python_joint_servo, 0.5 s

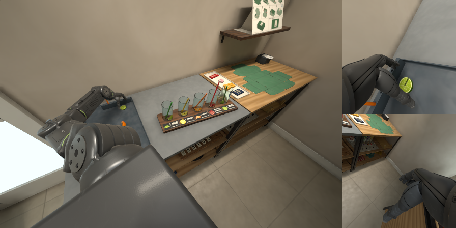R joints 34 121 -28 129 100 -48 28, 386 -389 1210, 0 0 -100, 100 0 0, 81, tips 13 -10 103, 18 89 104, 3 90 105, -11 90 102, -24 88 86. L joints -48 53 54 71 75 -45 -9, 223 747 929, 4 -2 -100, -76 -65 -2, 81, tips 13 10 103, 20 -88 105, 6 -89 105, -8 -34 55, -18 -33 50. Torso joints 818. Base. Head 50 48. Camera 101 61 1486, 43 51 -74, 76 -64 0
right.servo_j([0.598, 2.115, -0.486, 2.246, 1.746, -0.840, 0.483])
right.gripper.move(0.081)
right.move_thumb(0.013, -0.010, 0.103)
right.move_index(0.018, 0.089, 0.104)
right.move_middle(0.003, 0.090, 0.105)
right.move_ring(-0.011, 0.090, 0.102)
right.move_little(-0.024, 0.088, 0.086)
left.servo_j([-0.835, 0.918, 0.949, 1.241, 1.313, -0.785, -0.160])
left.gripper.move(0.081)
left.move_thumb(0.013, 0.010, 0.103)
left.move_index(0.020, -0.088, 0.105)
left.move_middle(0.006, -0.089, 0.105)
left.move_ring(-0.008, -0.034, 0.055)
left.move_little(-0.018, -0.033, 0.050)
torso.move(0.818)
base.move(0.000, 0.000, 0.000)
head.move(0.870, 0.839)

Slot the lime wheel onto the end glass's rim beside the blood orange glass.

right.servo_j([0.597, 2.115, -0.486, 2.246, 1.745, -0.840, 0.484])
left.servo_j([-0.820, 0.925, 0.935, 1.163, 1.346, -0.782, -0.274])
left.move_middle(0.005, -0.088, 0.105)
left.move_little(-0.018, -0.033, 0.049)
